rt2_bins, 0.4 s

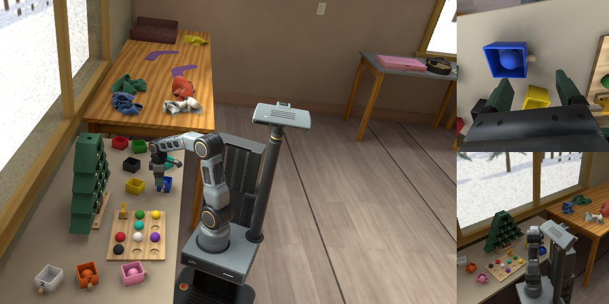R -98 -362 97, -3 5 -100, 90 43 -1, 76. Base. Camera 1379 351 1261, -83 -22 -51, -32 94 13

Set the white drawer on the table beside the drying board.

0 205 127 127 141 134 71 48 128 128 128
